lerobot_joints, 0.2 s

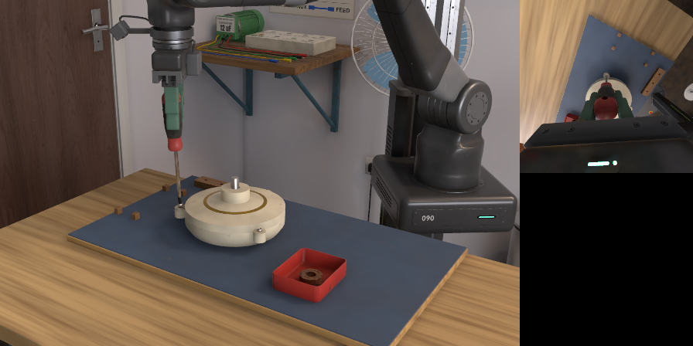R joints 57 50 37 0 93 -140, 364 -591 218, -1 0 -100, -99 12 1, 31. Torso joints 430. Camera 1434 -517 529, -93 6 -36, 6 100 1
{"j1.pos": 57.0, "j2.pos": 50.0, "j3.pos": 37.4, "j4.pos": -0.4, "j5.pos": 92.6, "j6.pos": -140.0, "grip.pos": 29, "t1.pos": 430.0}

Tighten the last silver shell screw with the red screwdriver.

{"j1.pos": 57.2, "j2.pos": 50.0, "j3.pos": 37.7, "j4.pos": -0.3, "j5.pos": 92.5, "j6.pos": -111.7, "grip.pos": 20, "t1.pos": 429.7}
